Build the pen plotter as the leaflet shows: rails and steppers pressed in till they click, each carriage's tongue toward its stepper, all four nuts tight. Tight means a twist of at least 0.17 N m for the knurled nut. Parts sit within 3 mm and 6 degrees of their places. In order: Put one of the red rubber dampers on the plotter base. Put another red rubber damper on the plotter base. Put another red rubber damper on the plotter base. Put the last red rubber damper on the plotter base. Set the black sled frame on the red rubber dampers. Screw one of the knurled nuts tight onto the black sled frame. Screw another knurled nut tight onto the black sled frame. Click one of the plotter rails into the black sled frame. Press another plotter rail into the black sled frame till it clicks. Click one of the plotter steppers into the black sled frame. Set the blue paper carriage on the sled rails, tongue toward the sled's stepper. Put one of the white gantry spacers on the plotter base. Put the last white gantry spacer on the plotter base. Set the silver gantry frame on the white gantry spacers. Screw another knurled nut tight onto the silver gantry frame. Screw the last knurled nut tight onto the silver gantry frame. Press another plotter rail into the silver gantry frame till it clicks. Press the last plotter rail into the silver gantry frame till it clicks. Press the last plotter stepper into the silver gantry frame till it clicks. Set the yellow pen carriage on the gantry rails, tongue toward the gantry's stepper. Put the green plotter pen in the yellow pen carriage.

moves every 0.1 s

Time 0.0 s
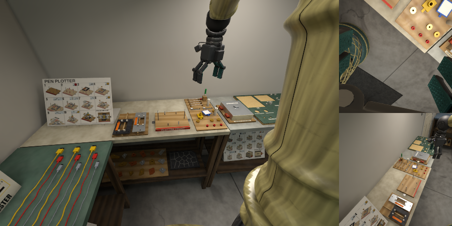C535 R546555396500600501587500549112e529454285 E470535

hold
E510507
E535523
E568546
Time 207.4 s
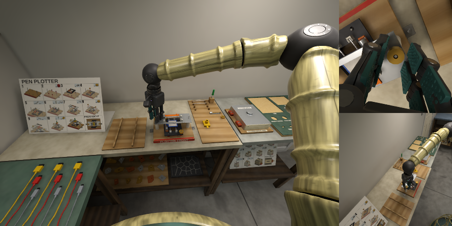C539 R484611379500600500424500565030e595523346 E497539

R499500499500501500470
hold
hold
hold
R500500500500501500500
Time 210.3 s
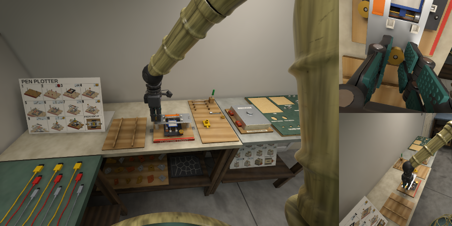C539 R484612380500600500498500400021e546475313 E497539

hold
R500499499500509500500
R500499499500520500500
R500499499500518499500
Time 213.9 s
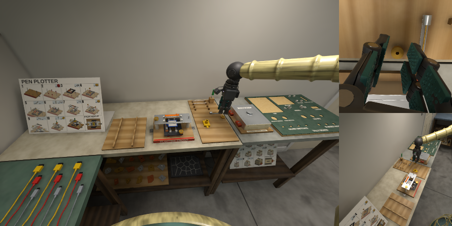C539 R583618403499600500514500599030e649526308 E497539

R515511503500472499500e509514498
R505512501500484499500
R500513500
R499507500501499500500
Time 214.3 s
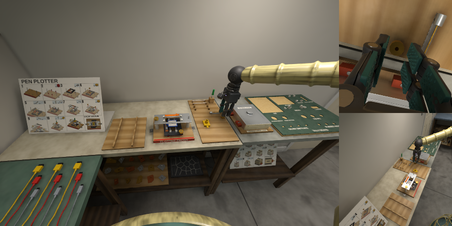C539 R585622403500600500493500600030e651530308 E497539

R499502500
hold
hold
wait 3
R499506500
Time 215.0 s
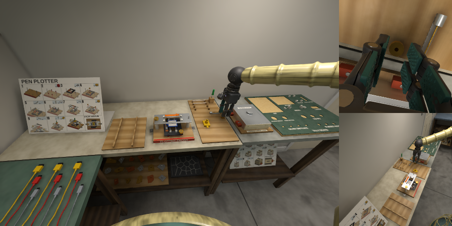C539 R585623403500600501493499600030e651530308 E497539

R499513500
R499515500
R499512500
R499506500
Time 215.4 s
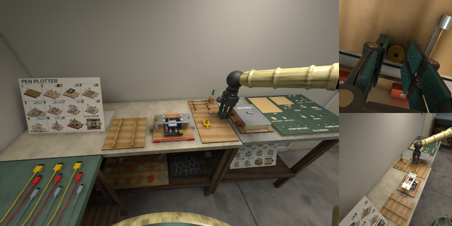C539 R585629403500600500493500600030e651532310 E497539

hold
hold
R499499500500500500470
hold
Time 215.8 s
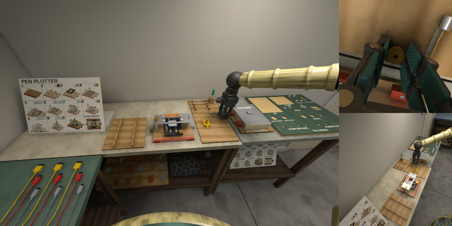C539 R585629404500600500493500600021e651532310 E497539

hold
hold
R500500499
hold
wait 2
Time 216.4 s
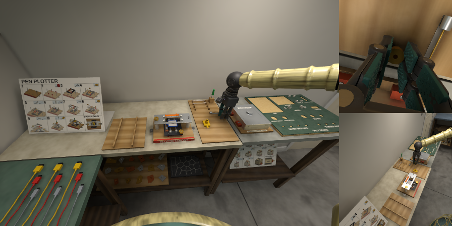C539 R585629403500600500493500600020e651532310 E497539

R499495500500496500500
R498490500500490500500e502501499
R491481497500478500500e501500499
R482475493500467500500e499496499
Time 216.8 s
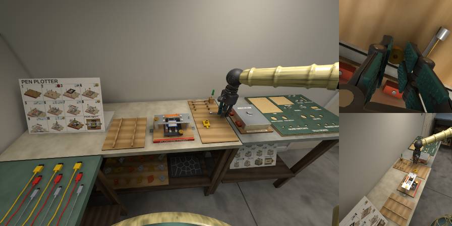C539 R583624403500600500469499595020e651532310 E497539

R471474489500459500500e495494502
R462476486500455500500e491493506
R455479484499455500500e488493510
R453481483499457500500e486493512
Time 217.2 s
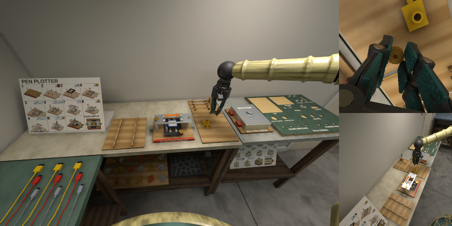C539 R566614396500600500417500556020e648529312 E497539

R459486485500459500500e488495511
R467490488500463501500e490498510
R463491487499465501500e487497512
R455490484500466500500e482494515
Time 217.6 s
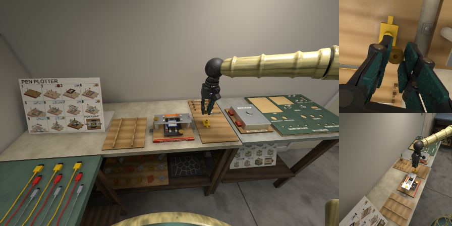C539 R549609391500600500400500504020e642527317 E497539

R451489482500466500500e479493517
R452489482500466501500e478494517
R462494486499469501500e482497515
R473498490499474501500e486501512
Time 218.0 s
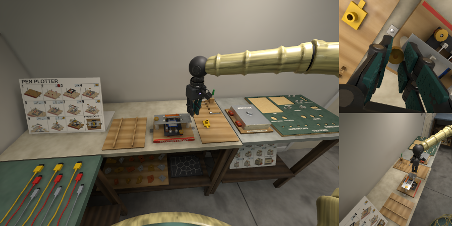C539 R531606384500600500410500456020e633524324 E497539

R483502494500482501500e492503508
R491503496500490500500e496503505
R496502498500495500500
hold
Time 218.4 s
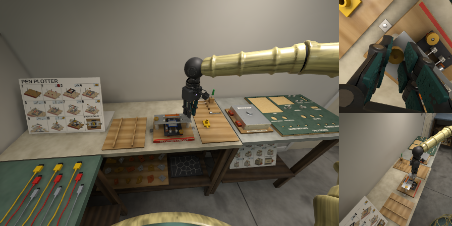C539 R527607382500600500417500444020e631525326 E497539

hold
hold
R500504500
R500508500
R499510500
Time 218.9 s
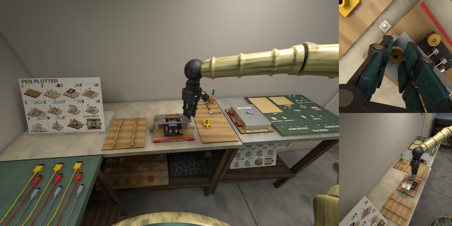C539 R527609383500600500417500444020e631525327 E497539

R499509500
R500505500
hold
hold
R500501500500522500500
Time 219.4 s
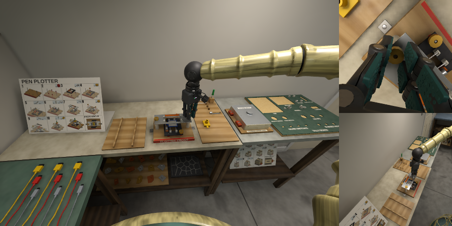C539 R527610383500600500417500444020e631526327 E497539

R500501500500544500500e495489497
R499500499500552500500
R500500499500553500500e493485496
R500500499500554499500
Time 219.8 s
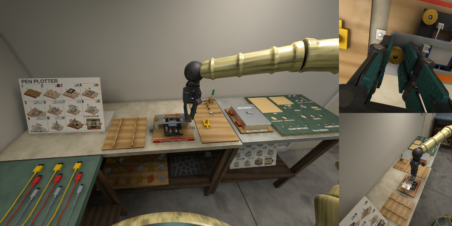C539 R527610383500600500401500512020e628520326 E497539

R500500500500555499500e490482496
R499500500500554500500
R500500500500554500500e488481495
R500500500500553499500
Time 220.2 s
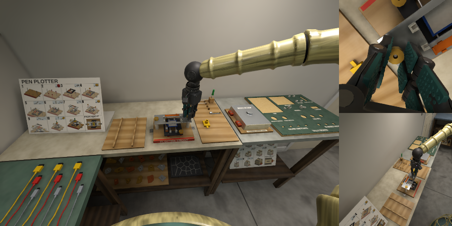C539 R527611383499600500433499574020e624512324 E497539

R500500500500553499500e486479494
R499500500500554499500
R500500500500555499500e482477493
R499500500500553499500
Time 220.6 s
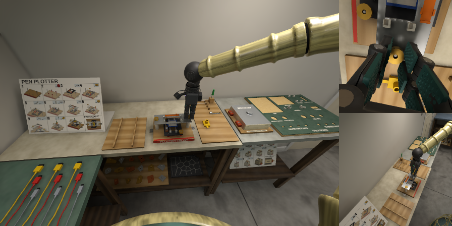C539 R527611383500600500508500600020e617503321 E497539

R500500500500553499500
R500500500500554499500e477475491
R500500500500555499500
R500500500500554500500
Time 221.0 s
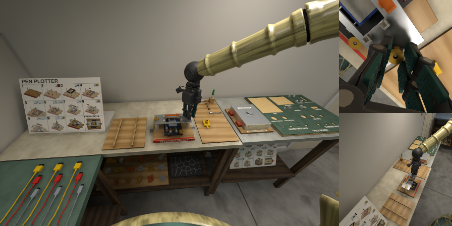C539 R527610383500600500583500555020e607492317 E497539

R499500500500554499500e469474490
R499500500500553499500
R500500500500554499500
R500500499500554499500e459475487
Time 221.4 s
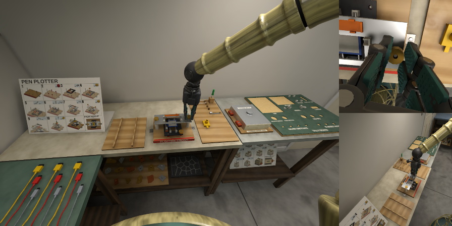C539 R527611383500600500597500478020e592481312 E497539

R500500499500554499500
R500500499500554499500e456479488
R499500499500554499500
R499500499500554498500
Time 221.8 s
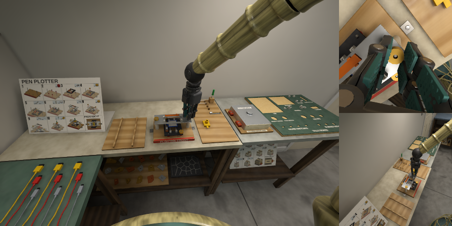C539 R528611383499600500550501414020e575472307 E497539

R499500499500554498500e451487488
R500500499500554499500
R500500499500553499500
R500500499500554499500
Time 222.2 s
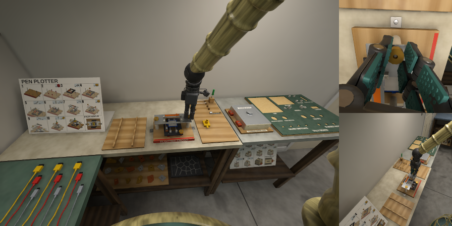C539 R527611383500600500472500404020e554467302 E497539

R499500499500554499500e450497490
R500500499500553499500
R500499499500551499500
R499499500500534498500
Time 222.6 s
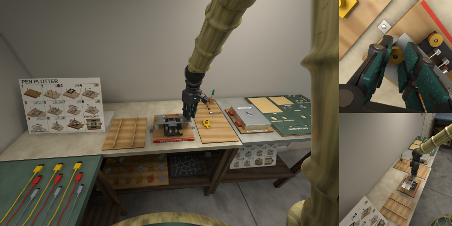C539 R528611383499600501411500454020e534467298 E497539

hold
hold
R500499500500500501514
R500499500500500501510
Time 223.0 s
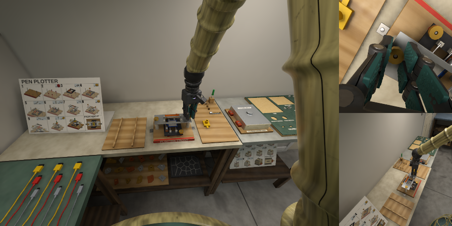C539 R528611383501600500407501464020e529468298 E497539

hold
hold
R499501499500497500500
R500501499500479500500e521498504
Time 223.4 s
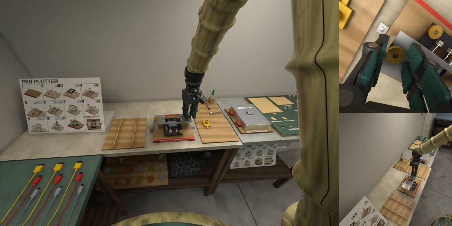C539 R528611383500600500407500462030e530468298 E497539

R501501500500458500500
R501500500500448500500e547499509
R500500500500447500500
R499499500500446500500e550503510
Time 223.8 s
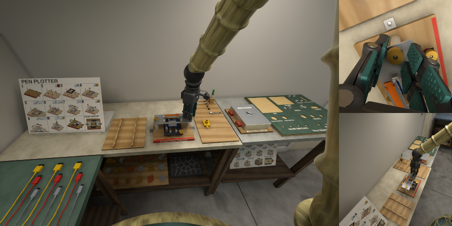C539 R528611383500600500454500411030e548467301 E497539

R499500500500446500500
R500500500500446501500
R500500500500446500500e550512512
R500500500500446500500
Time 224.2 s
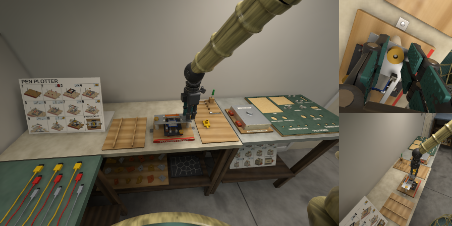C539 R527611383500600501534501406030e569471306 E497539

R500501500499446500500
R500500500499446500500e546520513
R499500499500446500500
R500500499500446501500e543523512
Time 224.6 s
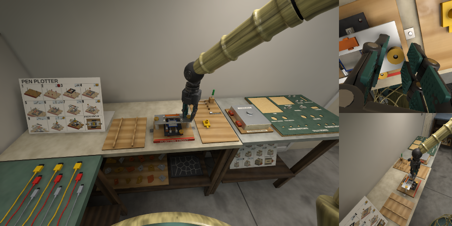C539 R527611383500600500592500461030e589479311 E497539

R500500500500446500500
R500500501500446500500e537527512
R499500500500446500500
R500500499500446500500e532528511
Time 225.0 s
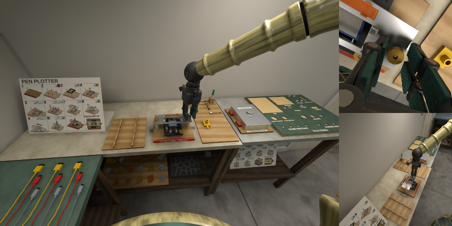C539 R527611383500600500592500540030e605490316 E497539

R499500499499446500500
R499501500499446500500
R499501500500445500500e523527509
R500500499500446501500
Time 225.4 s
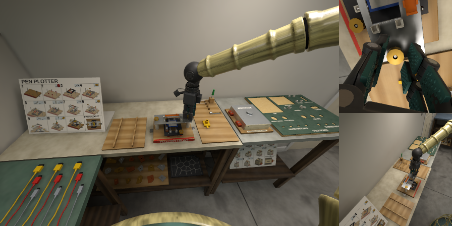C539 R527611383500600500533500594030e616501320 E497539

R500500500500447501500e519524507
R499500500500457500500
R499500500500468500500e509514505
R499499500500482500500
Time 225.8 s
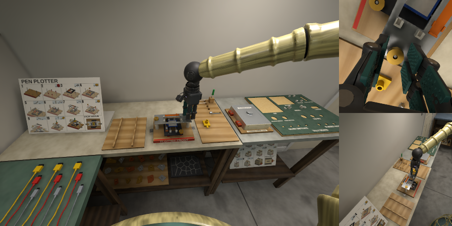C539 R527611383500600500469500595030e622509323 E497539

R501500500500494500500
hold
R499500499
hold
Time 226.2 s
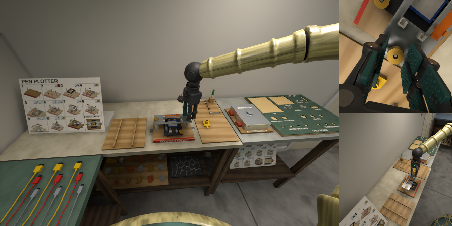C539 R527611383500600500463500593030e622510323 E497539

hold
R499500500500500500470
hold
hold
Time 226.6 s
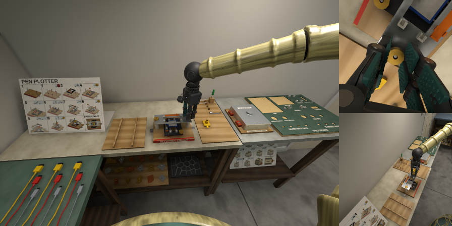C539 R527611383500600500463500593021e622510323 E497539

hold
R500499500500510500500
R500500500500531500500e492488496
R500500500500548500500
